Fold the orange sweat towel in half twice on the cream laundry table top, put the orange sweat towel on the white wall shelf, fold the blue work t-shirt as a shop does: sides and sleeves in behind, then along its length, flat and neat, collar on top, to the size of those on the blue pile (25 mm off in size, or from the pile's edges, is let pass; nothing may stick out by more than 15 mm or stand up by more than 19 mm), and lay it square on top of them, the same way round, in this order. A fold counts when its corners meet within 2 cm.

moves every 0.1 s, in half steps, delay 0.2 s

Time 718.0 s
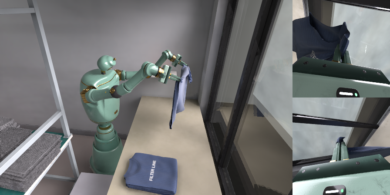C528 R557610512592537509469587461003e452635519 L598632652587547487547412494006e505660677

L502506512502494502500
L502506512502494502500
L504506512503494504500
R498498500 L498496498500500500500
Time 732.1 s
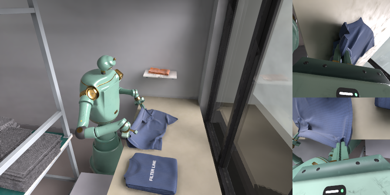C528 R466737524508587549488550414003e391698486 L496763667551584479584446488006e407721717

hold
hold
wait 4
R504492499 L504492501
R510486497 L512482500
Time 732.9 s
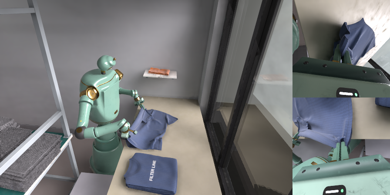C528 R466737525507586550488550414003e391698486 L496764667551584479584446489006e407721717

R518478495500502498500 L520472497500498498500
R523470495500504498500 L526462496502498498500e530514496
R527462494500504498500 L532452497504498497500e544516494
R531458493499504496500 L538446497504498497500
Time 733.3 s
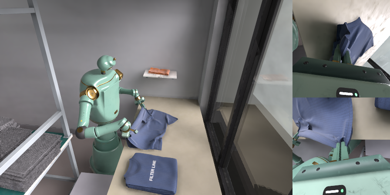C528 R469734524509586550488550414003e394697486 L499759666552583480583446489006e412722717

R535456493499506496500 L540446496503498495500
R535458493500506498500 L540446496503496495500
R534456495502504498500 L540446494503496495500
R535456493499504496500 L542446494504498497500
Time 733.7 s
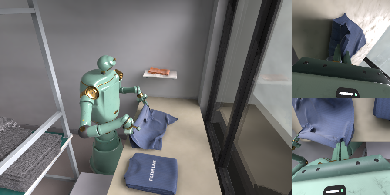C528 R476725523512586549485551415003e401694485 L507748666554582483582444489006e424724716

R537456493499506496500 L542446496504498497500e570500492
R538454495499506496500 L542448496503498495500e567498488
R538452495501508494500 L542448496503498495500e565494490
R540454494501508494500 L542448496501496496500e568490492
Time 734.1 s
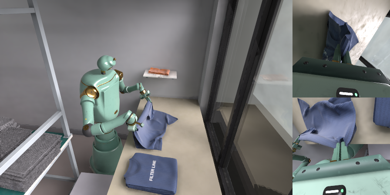C528 R484716521516586549483551416003e408691486 L516736664557581486581442489006e439724715

R542452494501510492500 L542448494501496494500e566486492
R544452494503510492500 L544448496501498494500e563484491
R543450492503510492500 L544448496501498494500e561480489
R546450493503512492500 L544448494503498493500e559478487
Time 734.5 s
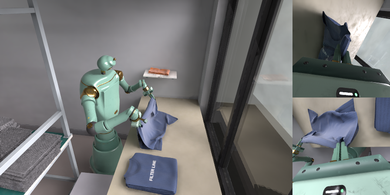C528 R495704520525584549480554418003e415687487 L527724663560579488578439490006e454722713

R546450493501512492500 L546448495503498493500e556478484
R546450493501510490500 L546448495501498494500e554476482
R546450493503512490500 L544450496501498494500e552476482
R546450493503512492500 L544448496501496494500e550476481
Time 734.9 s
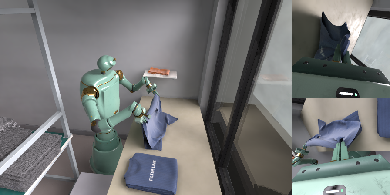C528 R504695519532582548477556420003e423683489 L536714662563577490576436490006e466716710

R546450493503512492500 L546450493501496494500e547474479
R546450493503512490500 L546450495501498494500e545474477
R544450494503512490500 L546450495503498493500e543476476
R544450494503512492500 L546450495503498493500e541474474
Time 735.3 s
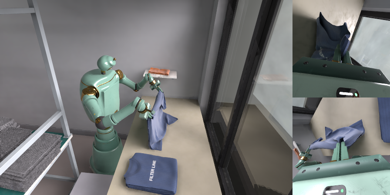C528 R514684517541578547474559424003e430678492 L546703660566574492574433491006e477711705

R543450492503514490500 L546448495501498492500e537474474
R542450494502518488500 L544448496499498490500e533476475
R540450494504520485500 L544448496499498490500
R540448494504520485500 L546450495501500490500
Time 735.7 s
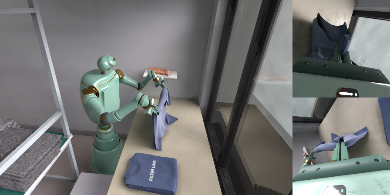C528 R525673516552573543470563428003e436673495 L557691659570571494570429491006e486705699

R540450496504520485500 L546450497501500490500
R540450498504520483500 L546448497499500490500
R538450497506522483500 L546448497499498490500
R538448497506522485500 L546450497499498490500
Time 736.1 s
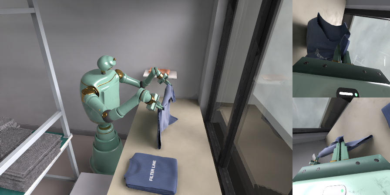C528 R533663515564567538468568434003e441670498 L566682658574567494566426491006e492698694

R538450497504520485500 L548450497499500490500
R538452498504520485500 L548450497500500488500
R538454498506522485500 L548450497500498488500
R538456497506522485500 L546450495499498490500
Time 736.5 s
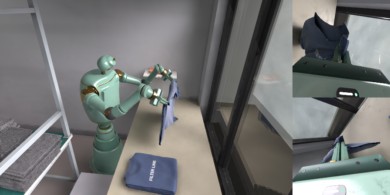C528 R543652515577557529466574442003e444666502 L578670657578562494561421492006e497690690

R536456495504520485500 L548450495499500490500
R538458495504520485500 L548452495498500488500
R538458495506520485500 L548452495498500488500
R538460495506520485500 L548452495499500490500
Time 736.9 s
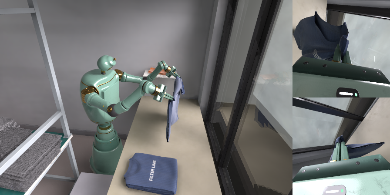C528 R550643514585549520466579449003e448662506 L588661656582557494557418492006e502681685

R536460495506520485500 L550452495499500490500
R536464495506518487500 L550454495498498488500
R534468495506516487500 L544458496500498488500
R527472494504516489500 L538464497501500490500
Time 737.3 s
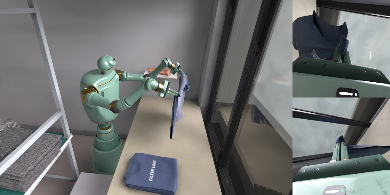C528 R559635513591540510468585458003e452657511 L599651654585552493552415493006e504670680

R520478495503512492500 L528472498
R512484498501508494500 L518480499499500494500
R506490497501506496500 L510490499
hold
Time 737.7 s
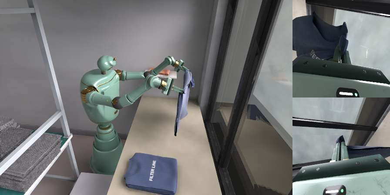C528 R565630512594533502470588463003e454654515 L607644653588548493547412494006e505663677

hold
hold
hold
hold
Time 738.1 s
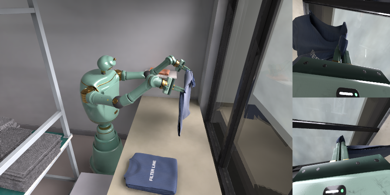C528 R565630512595532501470588464003e454654516 L607644653588547493546412494006e505663676

hold
hold
hold
hold
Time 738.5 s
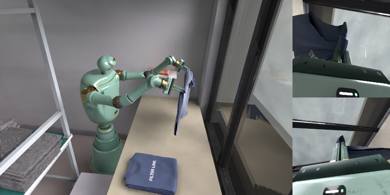C528 R565630512595532501470588464003e454654516 L607644653588547493546412494006e505663676

hold
hold
hold
hold
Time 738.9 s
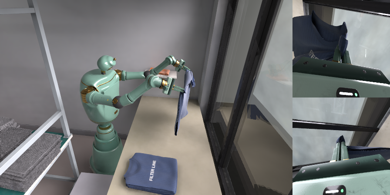C528 R565630512595532501470588464003e454654516 L607644653588547493546412494006e505663676

hold
hold
hold
hold
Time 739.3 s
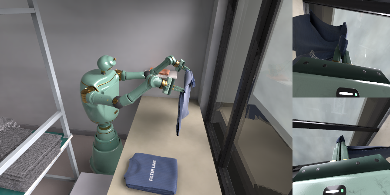C528 R565630512595532501470588464003e454654516 L607644653588547493546412494006e505663676

hold
hold
hold
hold
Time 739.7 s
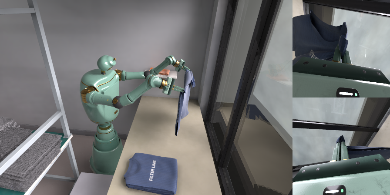C528 R565630512595532501470588464003e454654516 L607644653588547493546412494006e505663676

R502506498 L502504502
R506514497 L506510501500498500500
R510524497 L510520499
R512530496 L512526498500500500500
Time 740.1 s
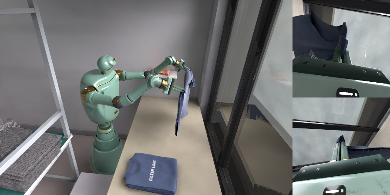C528 R566631512595532501470588464003e455654516 L608644653588547493547412494006e505663676

R510536497 L510532499500500502500
R507540495 L506536501
R501540494500498500500 L498540502500500502500
R497542496498496502500 L488538504501500504500
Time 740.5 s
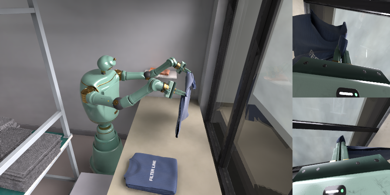C528 R569638511595533501470588464003e455659516 L610651653587548493548412494006e505666676

R493540497498496502500 L478538503501500506500
R490538497498496502500 L468538505501500506500
R485538496500496502500 L462538505501498506500
R484536498500496502500 L460538506501498508500
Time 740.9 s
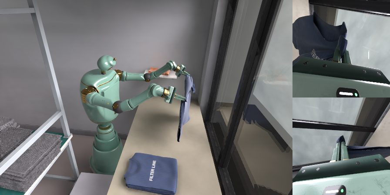C528 R568647511594534503470587462003e453665513 L607660653586551493551414493006e504674679

R484532498499494504500 L460536506501500508500
R482530501497492507500 L463532507501500506500
R474528504495486509500 L467532507501500506500
R464526505496482511500 L466530505501500506500
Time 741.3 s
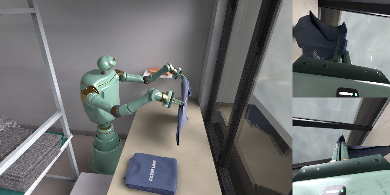C528 R565655511593536507469586460003e451671510 L599668654583555494555417493006e502682684

R456524506494482513500 L466528505501500506500
R453524507494482515500 L466526505501500508500
R449522509494480515500 L468526505501500508500
R445522510494480515500 L468526505501500506500
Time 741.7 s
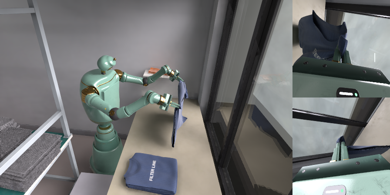C528 R558662512588544516467582453003e447674505 L592675655581559494558419492006e499688687

R443524508494480515500 L467526507501500506500
R445524508494480515500 L466526505501500506500
R449524507494480515500 L468528505501498506500
R453528507494480515500 L468528505501498506500
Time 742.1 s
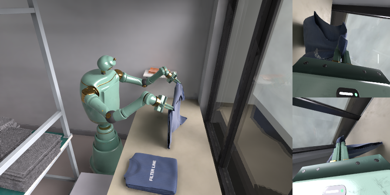C528 R547667514580554526466576445003e441676500 L586681656578562494562422492006e496693691

R454528507494482515500 L468528505501500506500
R454528507496482513500 L468528505
R454530507496480513500 L468528505501500504500
R456532506496480515500 L468530505501500506500
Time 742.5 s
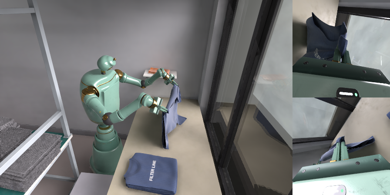C528 R537673515570563534467571438003e437678497 L579687657576565494565424492006e492698694

R458532504496480515500 L470530504501500506500e483522509
R456534504496480515500 L470528504501500506500
R456534504496482515500 L468528503
R458534504496482515500 L468528503501500504500
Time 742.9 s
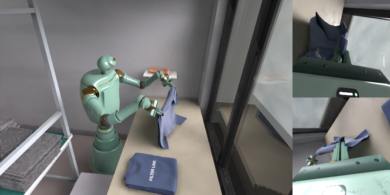C528 R528680517558570542470566431003e434679494 L573693657574567494567426491006e489702697

R458534504494480515500 L470530502501502506500
R460536504496480513500 L470530502
R464534503496482513500 L472526502501500504500
R468528501496484511500 L476522503501500504500
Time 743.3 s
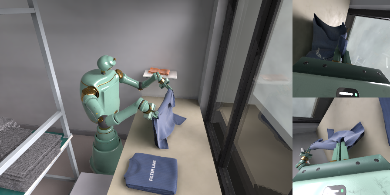C528 R520688518545576546473561426003e431680493 L566700658571570494569428490006e484706700

R474520500497488508500 L482516503501500504500
R482516501499492506500 L488512502
R490508501499496504500 L494504501
L496500501
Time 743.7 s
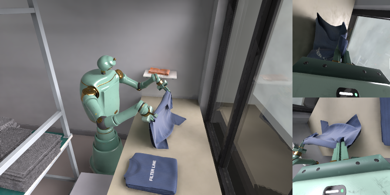C528 R514694518535580549476558422003e429681492 L562704658570571494571430490006e481708702

hold
hold
hold
hold
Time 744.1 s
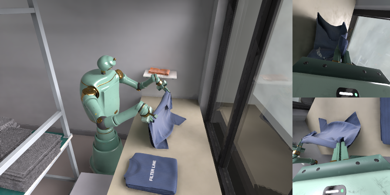C528 R513695518533581549476558422003e429681492 L561705658570571494571430490006e481708702

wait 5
R498498498
hold
hold
hold
hold
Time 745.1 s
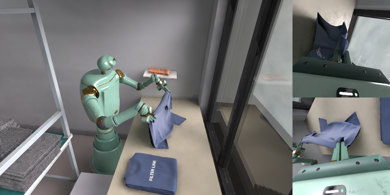C528 R513695518533581549476558422003e429681492 L561705658570571494571430490006e481708702

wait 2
R494504501 L494506503500500502500
R486510502498498502500 L488512504
R478516501498496502500 L480518503498500502500
R472522502498494502500 L472524504499500504500
R466528503499494504500 L466530505
R462532503497494507500 L465536507501500504500e470520515
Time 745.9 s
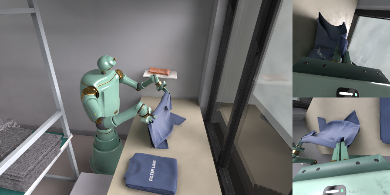C528 R510698519532581549477557421003e426683491 L558708658568573493572431490006e478710705

R462532503497492505500 L463538507499500506500e468520515
R462534505499492504500 L460538506499502506500
R464532503499494506500 L462536505501502506500
R464532503497494507500 L462538505501500506500
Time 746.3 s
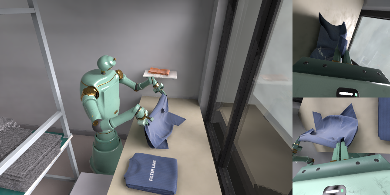C528 R503704520527583549479555419003e420686489 L550716660566575492574433491006e471714709

R466530503497492505500 L462538505499500506500
R466530505499492504500 L463538507499502506500
R466530503499494504500 L463538507
R468530503499494504500 L462536505499500504500e460512514
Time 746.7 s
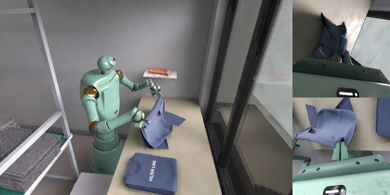C528 R496711521522584549481553417003e415689487 L542724661563577491577436490006e464716713

R470528502 L462536505499502504500e459512512
R470528502498496502500 L462538505499502504500
R470528502497494505500 L462538505499502504500
R470526502 L463536507499500504500
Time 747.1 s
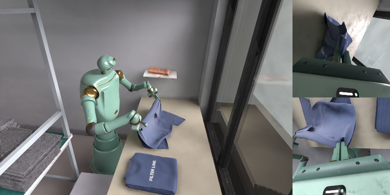C528 R489718521518585550483552417003e409691486 L534732662561579489578439489006e455718716

R472526502498496502500 L462538505499500506500
R472526502498494502500 L462538505499502506500
R472526500499494504500 L462538505499502504500
R472526502499496504500 L462536505499502504500
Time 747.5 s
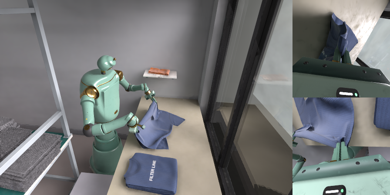C528 R483724522515586549484551415003e404693486 L526740663558581488580441490006e446719720

R472526504498496502500 L462536505499502504500
R472526502498496502500 L462538505498502502500e453502507
R472526502500494502500 L462538505496502503500e453502507
R472526502500494502500 L462536505497502505500e457498508
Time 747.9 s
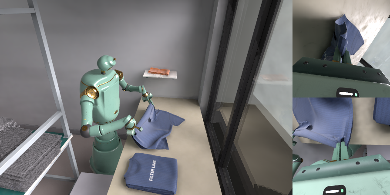C528 R476731523511587549486550414003e400694485 L517750664555582485582443489006e436719722

R472526502501496504500 L462536505497502505500
R472526502501496504500 L463538507
R472526504 L463538507498502502500
R472524504 L462536505497502505500
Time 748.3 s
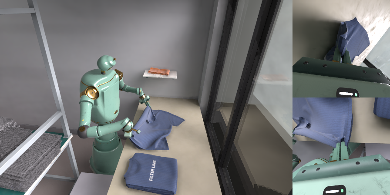C528 R471736523508586550488550414003e395696485 L510757665553583482583445489006e427718724

R474522502 L464532505497502505500
R478520501 L470526504498502502500
R484516500 L478520503
R488510500 L484514502498500502500
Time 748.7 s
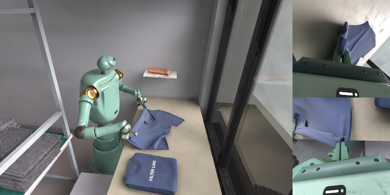C528 R465741524507586550488550415003e390696485 L502764666551584480584446489006e420716725

R494504501 L490508503
hold
hold
L500498500
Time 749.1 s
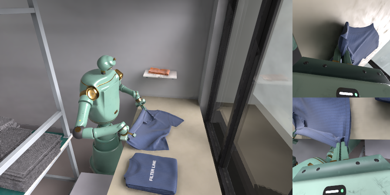C528 R464743525507586550488551415003e388697485 L499767667550584479584447489006e418715725

hold
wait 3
R502502498498498502500
R505506495
R511510494497496507500
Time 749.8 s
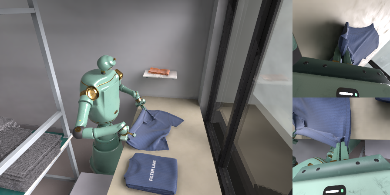C528 R464743525507586550488550414003e389697486 L499767666550584479584447489006e418715725

R513512494497494508500
R517516493497494510500
R519518493496494513500
R519518493496494513500
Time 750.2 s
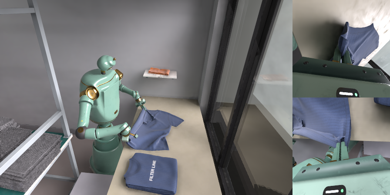C528 R466746523501587549488549414003e395699487 L500767666550584479584447489006e418716725

R519520493496494513500
R519520493496494511500
R520520495497494510500
R520520495497494510500
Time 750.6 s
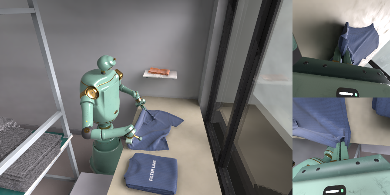C528 R471751522490588547487546412003e405701490 L499767666550584479584447489006e418716725

R520522495497494510500
R520522495495494509500
R520520495495496509500
R520520495497496510500
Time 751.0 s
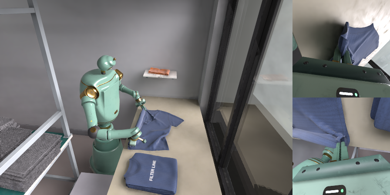C528 R475756521480587546488544411003e415702494 L500767666550584479584447489006e418716725

R518522495497494510500
R518524495496494511500
R516524498496496511500
R514522498495496509500
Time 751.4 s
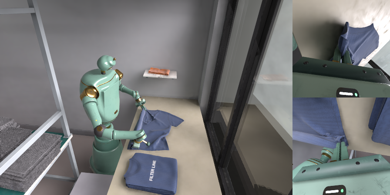C528 R479760520472586543488541410003e424702500 L500767666550584479584447489006e418716725

R512518496495496507500
R508514497497496507500
R504510497
R502504500498498502500
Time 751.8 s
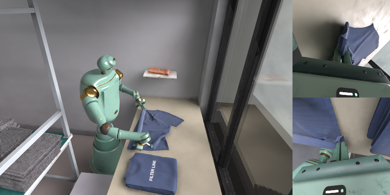C528 R482765520465584540487538409003e432702506 L500767666550584479584447489006e418716725

R500502500
hold
hold
hold
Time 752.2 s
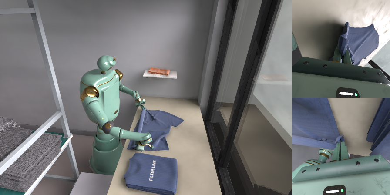C528 R482766519463584540488538408003e433702507 L500767666550584479584447489006e418716725

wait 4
R500498500 L492500501500500498500
R500498502 L486502500
R499498504 L482502499500500498500
R499500504 L482502499
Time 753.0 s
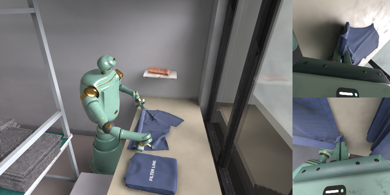C528 R482766520463584540488538408003e433702507 L498767666551583479584446489006e416715725

R500500502
hold
L500500500500500500500
hold
